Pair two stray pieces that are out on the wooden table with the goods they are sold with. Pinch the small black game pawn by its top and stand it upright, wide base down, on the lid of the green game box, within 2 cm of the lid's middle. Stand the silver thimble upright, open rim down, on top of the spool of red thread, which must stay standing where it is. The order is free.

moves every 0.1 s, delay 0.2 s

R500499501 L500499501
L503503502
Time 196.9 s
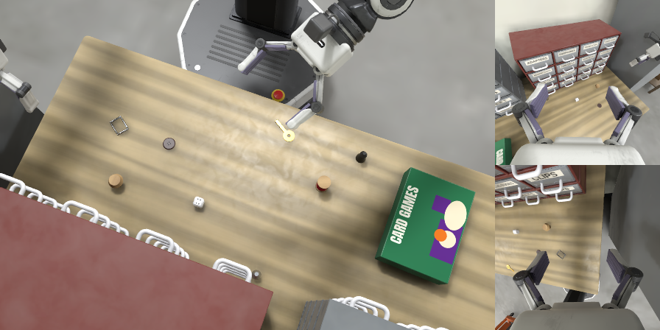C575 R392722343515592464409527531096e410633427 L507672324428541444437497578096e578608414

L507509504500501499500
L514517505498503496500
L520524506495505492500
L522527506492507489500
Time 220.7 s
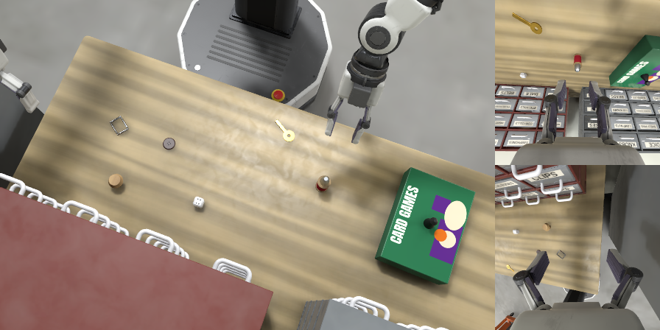C575 R392722343515592464409527531096e410634427 L547733333483585449595500469040e595626392

done
